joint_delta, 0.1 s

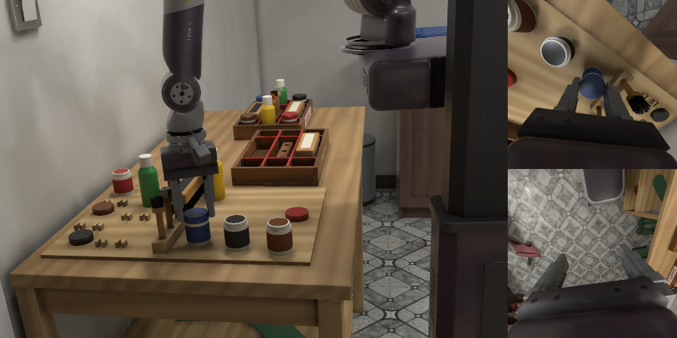R joints -7 -7 15 127 0 45 7, 311 -161 354, 0 0 -100, 0 100 0, 94. L joints 107 46 28 97 -1 9 -90, -46 525 70, 0 0 -100, -29 96 0, 45. Torso joints 812. Base. Camera -994 297 480, 94 11 -33, 9 -99 -8

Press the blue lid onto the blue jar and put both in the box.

R498499499499499503503500 L500509501494500498501490 B500500500
